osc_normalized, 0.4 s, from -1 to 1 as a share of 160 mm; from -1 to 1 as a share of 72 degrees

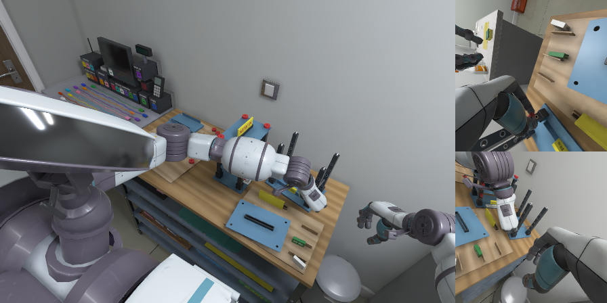R 610 -488 197, 0 1 -100, 89 46 1, 33, tips 22 31 154, 33 84 155, 9 84 154. L 725 -285 97, 65 14 -75, 18 93 33, 0, tips 21 -44 153, 24 -72 155, 9 -56 78. Base. Camera 16 -265 890, 66 34 -67, 50 -86 5

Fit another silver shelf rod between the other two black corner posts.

[0.000, 0.000, 0.000, 0.000, 0.000, 0.000, 0.44, 0.000, 0.000, 0.000, 0.000, 0.000, 0.000, 0.000, 0.000, 0.000, 0.069, -0.022, -0.001, 0.000, 0.000, 0.000, 1.00, 0.000, 0.000, 0.000, 0.000, 0.000, 0.000, 0.000, 0.000, 0.000, 0.000, 0.000, 0.000]
